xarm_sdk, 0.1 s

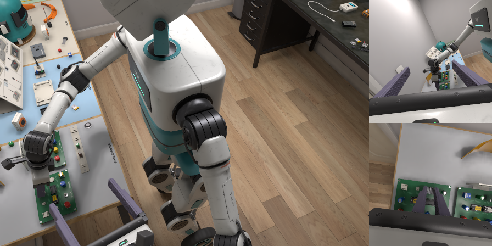R 545 12 822, 29 0 -96, 0 -100 0, 21. L 368 291 1171, 29 -95 -7, -91 -26 -32, 128. Base. Camera 294 647 1814, -26 -57 -78, -92 40 2
right.set_servo_cartesian([545.5, 11.8, 821.7, -180.0, -16.7, 0.2])
right.set_gripper_position(137)
left.set_servo_cartesian([368.0, 291.2, 1171.2, -102.4, -71.1, -151.3])
left.set_gripper_position(850)
base.move(0.0, 0.0, 0.0)

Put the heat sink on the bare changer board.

right.set_servo_cartesian([545.1, 10.9, 819.0, -180.0, -16.7, 0.2])
right.set_gripper_position(2)
left.set_servo_cartesian([367.9, 291.2, 1171.2, -102.4, -71.1, -151.2])
